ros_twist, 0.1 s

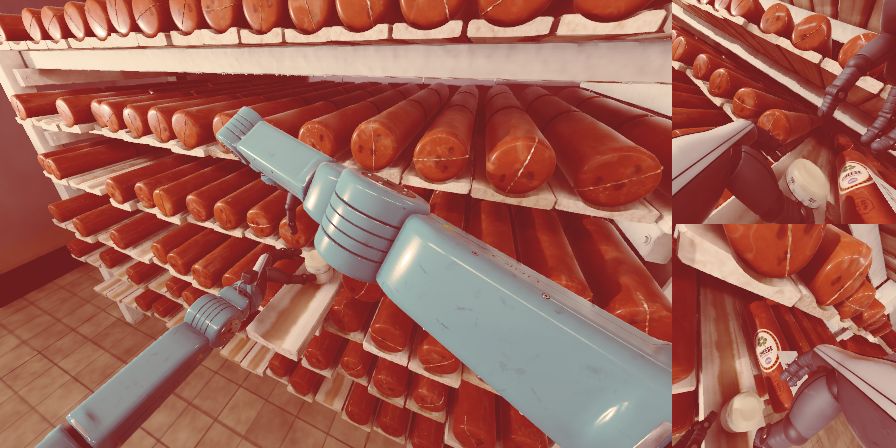R 571 -157 1428, 0 0 -100, -12 -99 0, 69, tips 15 5 125, 21 88 125, 4 89 125. L 576 -128 1325, 10 -97 -24, -100 -10 0, 74, tips 15 -2 125, 21 -91 125, 4 -91 125. Camera 95 -31 1733, 80 -29 -52, -34 -94 0

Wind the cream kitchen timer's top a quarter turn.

right_twist: {linear: {x: -0.001, y: 0.000, z: 0.009}, angular: {x: 0.00, y: 0.00, z: 0.00}}
right_gripper: {position: 0.069}
right_thumb: {thumb_x: 0.000, thumb_y: 0.000, thumb_z: 0.000}
right_index: {index_x: 0.000, index_y: 0.000, index_z: 0.000}
right_middle: {middle_x: 0.000, middle_y: 0.000, middle_z: 0.000}
left_twist: {linear: {x: -0.012, y: 0.151, z: 0.103}, angular: {x: 0.00, y: 0.00, z: 0.00}}
left_gripper: {position: 0.074}
left_thumb: {thumb_x: 0.000, thumb_y: 0.000, thumb_z: 0.000}
left_index: {index_x: 0.000, index_y: 0.000, index_z: 0.000}
left_middle: {middle_x: 0.000, middle_y: 0.000, middle_z: 0.000}
